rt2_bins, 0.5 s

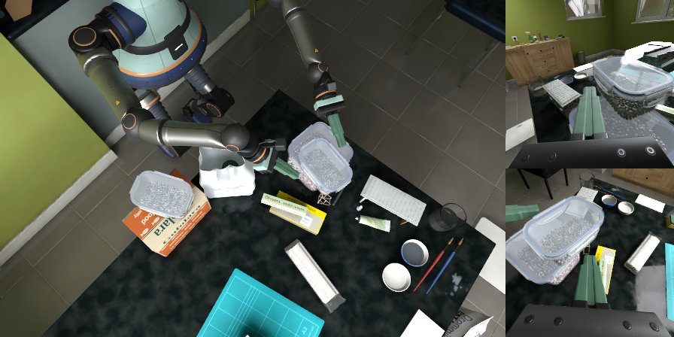R 733 -126 951, 65 32 -69, 43 -90 -2, 0. L 778 46 943, 82 -53 -21, -55 -84 -1, 0. Camera 838 -451 1841, -22 28 -94, 76 64 1

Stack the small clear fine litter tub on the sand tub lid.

0 133 129 118 128 128 128 255 131 124 118 130 131 129 254
